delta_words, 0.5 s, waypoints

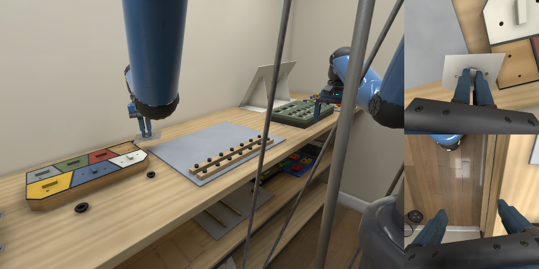R 471 276 731, 0 100 0, -78 0 62, 94. L -235 281 742, 0 100 0, -98 0 -20, 12. Base. Camera 364, -2 38 93, 100 6 0

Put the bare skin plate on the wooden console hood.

R right 0 L left 64 down 1 near 31 cw 48 close 12 B500500500
